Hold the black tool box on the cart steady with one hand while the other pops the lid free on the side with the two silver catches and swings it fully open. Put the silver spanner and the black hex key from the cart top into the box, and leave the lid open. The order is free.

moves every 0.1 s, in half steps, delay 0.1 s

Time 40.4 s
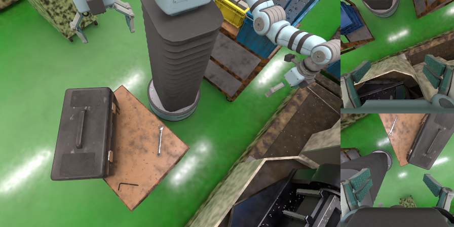C570 R458594345500600500408500461120e429539397 L617657334500600500592500539120e595618386

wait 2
R503504497500502497500
R508510493499506493500
R514516488499510487500
R521522484501514483500
R527528479503520476500
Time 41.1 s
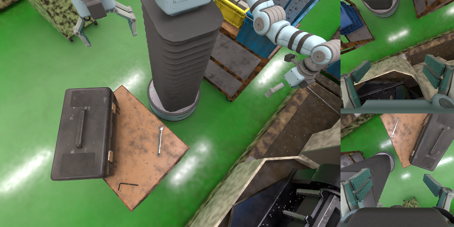C570 R460597343506600500406506466120e427540396 L617657334500600500592500539120e595618386

R533532477505524472500
R539536474507530465500
R545538472508536461500
R552540471513542457500
R558540469520546453500
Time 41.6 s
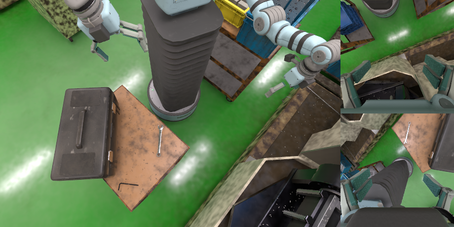C570 R470606336534594501406534492120e420550388 L617657334500600500592500539120e595618386

R563540466528552447500
R568536465535558443500
R566532464543562439500
R564528461551564437500
R561526458563568432500
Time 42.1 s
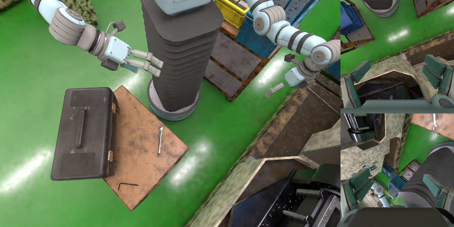C570 R486616328574567499442565548120e410570378 L617657334500600500592500539120e595618386

R553524454572568430500
R545524445579570426500e486654499
R535522433576570423500
R523516422567570421500
R508502414542570424500
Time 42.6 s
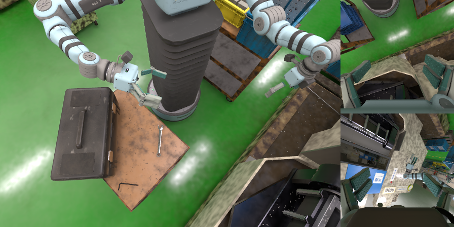C570 R497622314595518474521527594120e405606376 L617657334500600500592500539120e595618386

R490474409515576426500
R464438412490582427500
R434402436471588424500e585636522 Le500500500
R397382470461592418500
R365370519454594407500
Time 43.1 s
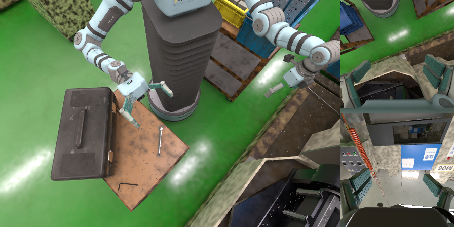C570 R488609294552463423580489559120e417643381 L617657334500600500592500539120e595620386

R334398567454594395500
R318438610453592385500
R319502633451588376500
R355582610451574373500
R406636547450556387500
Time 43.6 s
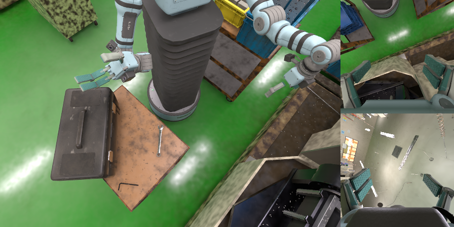C570 R446595315441441445565425512120e448664385 L617657334500600500592500539120e595618386

R459644477453534422500
R481630445458520449500
R485618446463516463500
R484612461465514469500
R485618473468514467500
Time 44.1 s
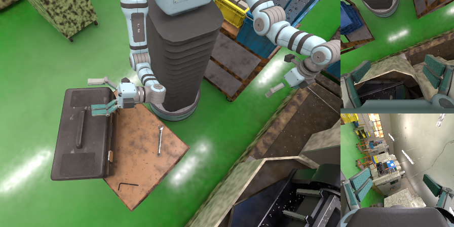C570 R437629309407469480522409535120e468664376 L617657334500600500592500539120e595618386

R493648477475514447500
R516676478489510423500
R547678481501506409500
R572660485512500407500
R589634489519496412500
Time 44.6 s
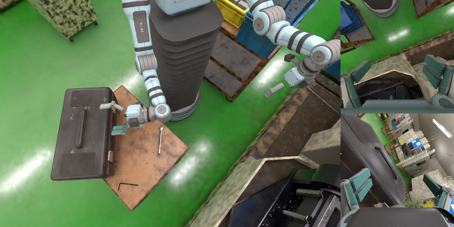C570 R441669304402520493479414547120e477657366 L617657334500600500592500539120e595618386

R596614491520492416500
R598594491518488423500
R596574491517484427500
R590556491515482434500
R582542490513482441500
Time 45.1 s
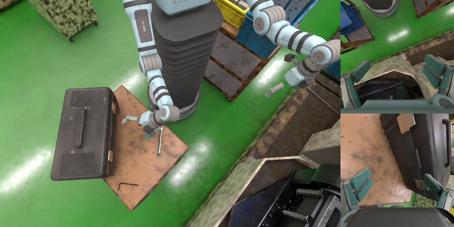C570 R465694302436576494426440530120e482653362 L617657334500600500592500539120e595618386

R576530490508482448500
R567518489506482452500
R560510490504484459500
R552502492503484463500
R544498493502486469500
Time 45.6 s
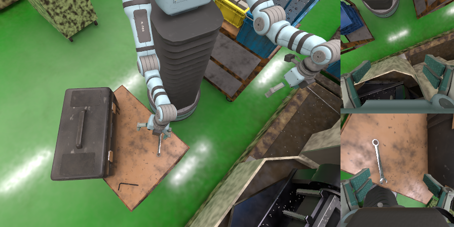C570 R483700300472596493405473514120e480652360 L617657334500600500592500539120e595618386

R534498494502488475500
R527498495500492482500
R520496496498494486500
R513496497499496490500
R504498499
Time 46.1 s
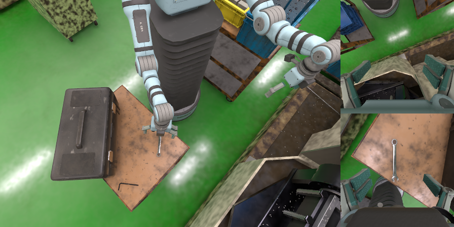C570 R491700298490599492401490506120e478652360 L617657334500600500592500539120e595618386

R500500500
hold
hold
R498516501500500500479
R498532501500500500460
R500544503500500500460
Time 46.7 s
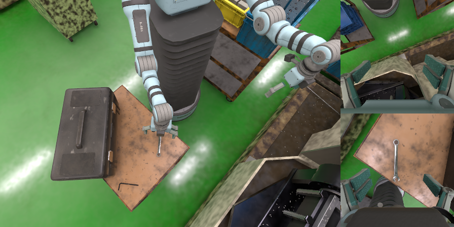C570 R491701298491599492401491505119e478652360 L617657334500600500592500539120e595618386

R498548501500500500460
R498550501500500500460
R498546501497500500460
R500540503497500500473
R500534503
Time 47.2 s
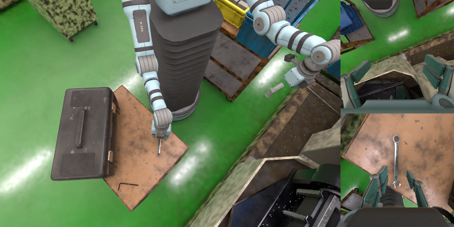C570 R490713299491599492401491505038e478652361 L617657334500600500592500539120e595618386

R500520503
R500506500
hold
hold
R500500500
R500504500
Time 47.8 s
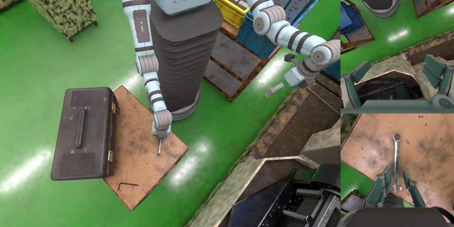C570 R490718299491599492401491505030e478653361 L617657334500600500592500539120e595618386

R499508498
R499512498
R499512496
R499512498
R499510498
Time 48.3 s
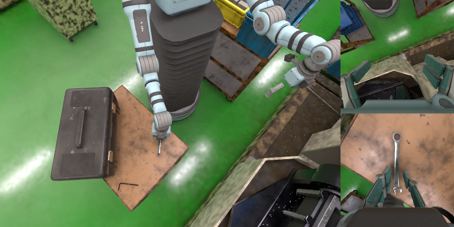C570 R490720298491599492401491505030e479652360 L617657334500600500592500539120e595618386

R499508498
R499508498
R500508500
R500508500
R502506499
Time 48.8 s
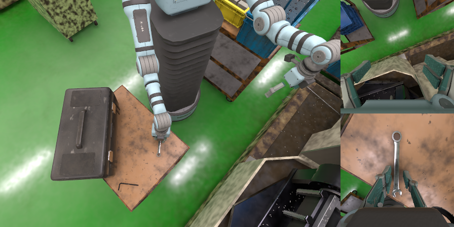C570 R490723298491599492401491505030e479651359 L617657334500600500592500539120e595618386

R500506500
R501508502
R500500500
hold
hold
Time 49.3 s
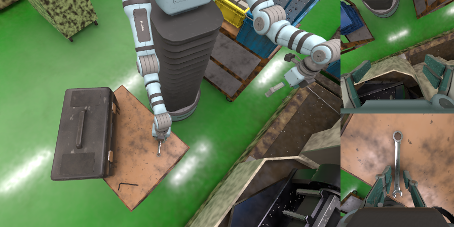C570 R490723298491599492401491505030e480650359 L617657334500600500592500539120e595618386

hold
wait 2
R500504503
R500506503500500500470
R498508501
R498508501
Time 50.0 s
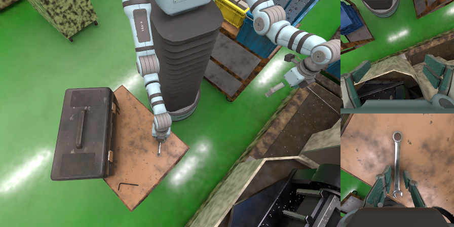C570 R490723298491599491401492505028e480650359 L617657334500600500592500539120e595618386

hold
hold
hold
R498502501
R498494501
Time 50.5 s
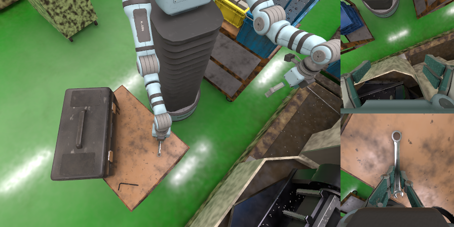C570 R490724298491599492401491506013e480650358 L617657334500600500592500539120e595618386

R500478500
R501456502
R503444503
R501460504
hold
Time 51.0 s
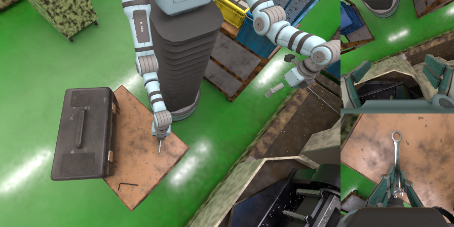C570 R490716298491599491401492505013e478653361 L617657334500600500592500539120e595618386

R500498500
hold
hold
hold
R485502513499494498500
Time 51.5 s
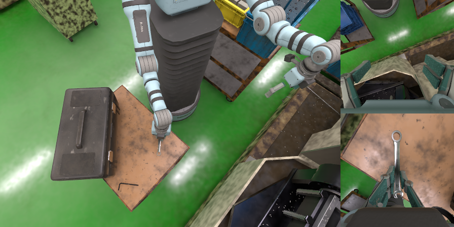C570 R490714298491599492401491505013e478652361 L617657334500600500592500539120e595618386

R470506529499486498500
R453510546499478498500
R443510560499472498500
R428510578496466498500
R418508598496460498500
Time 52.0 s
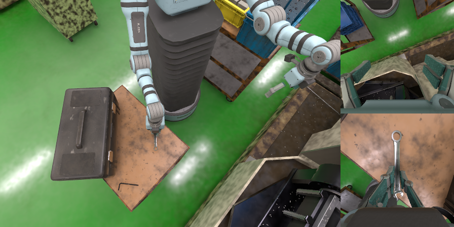C570 R482716306494599489401493492013e468661370 L617657334500600500592500539120e595618386

R416504610497456500500
R418500613498454501500
R422500618500454503500
R428500618503452503500
R429500617507452505500
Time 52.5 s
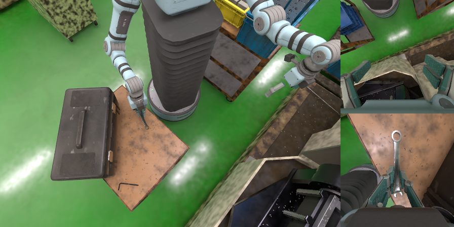C570 R462716333499598482411491456013e434661397 L617657334500600500592500539120e595618386

R431502610508454506500
R440508589510460505500
R449514566510470502500
R460522537507482502500
R473528515
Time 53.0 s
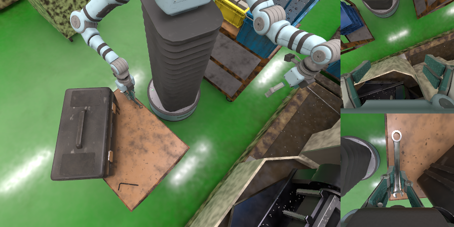C570 R446718358501599486432491427013e408639407 L617657334500600500592500539120e595618386

R484528506
R490522504501500502519
R494512502
hold
hold
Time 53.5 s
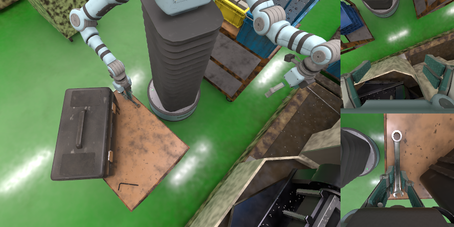C570 R442723360501599488435492425022e408640409 L617657334500600500592500539120e595618386

hold
hold
R500500500
R503486500
R508470501
R513452499
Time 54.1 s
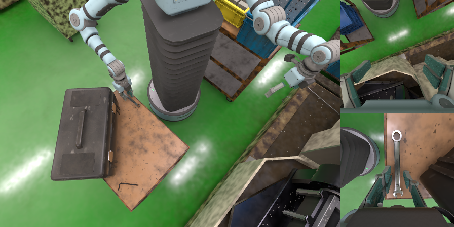C570 R442722360501599488435492425032e408639409 L617657334500600500592500539120e595618386

R514446498
R510462499500500500500
hold
hold
hold
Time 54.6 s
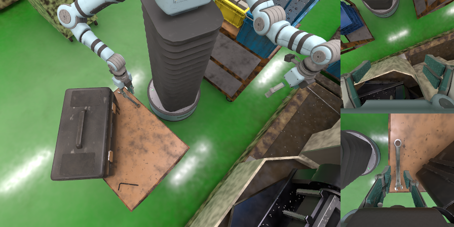C570 R445713360501599488435491425032e403630402 L617657334500600500592500539120e595618386

R506480498502502499503
R516458491503504497507
R530444471508508493500
R541438446511514488507
R540430418513520481500
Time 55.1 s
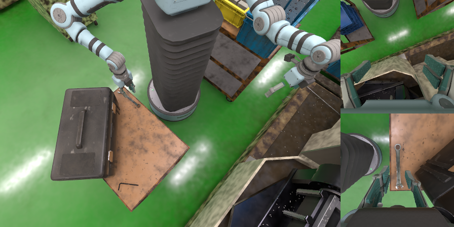C570 R448706357503599490432494427039e402623395 L617657334500600500592500539120e595618386

R531424399512524477505
R518420386508528472500
R504420385502530472506
R490420382496530474500
R477422382490532477504
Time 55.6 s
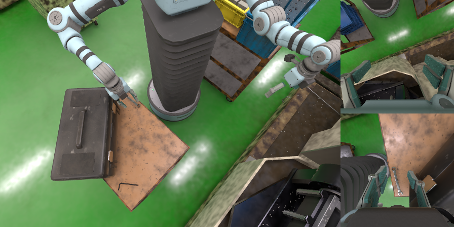C570 R454687333521598497419515443056e405619381 L617657334500600500592500539120e595618386

R461428388486532483500
R444430392481534490500
R425438401480534499500
R404446408481536506500
R387460421482536513500
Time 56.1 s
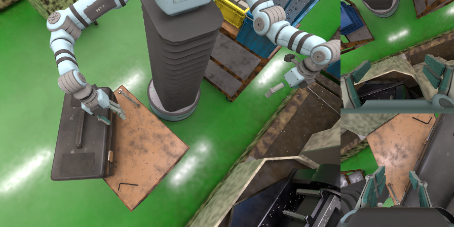C570 R442669306530593480409522465060e408617375 L617657334500600500592500539120e595618386

R378474436483536517500
R384490455486532520500
R403502470489526518500
R423508482492520515500
R445506489494514511500
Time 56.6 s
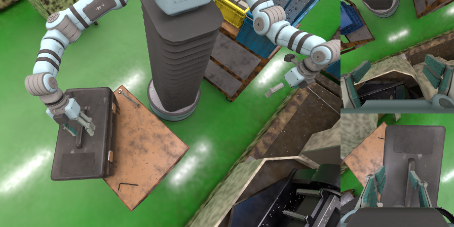C570 R414663292512592464401509489060e409616373 L617657334500600500592500539120e595618386

R470504496
hold
hold
hold
R494510502498502501495 L486516493500490506500
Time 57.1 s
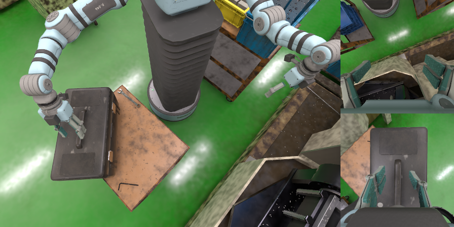C570 R407664290506592461400504495060e408615373 L617657334500600500592500539120e595618386

R490520506 L470532484499476514494
R490526506 L449548478500462524500
R495526504 L434556475499452530492
R498526501 L424560479502446536500
R500526500501500502485 L417558484503444537495
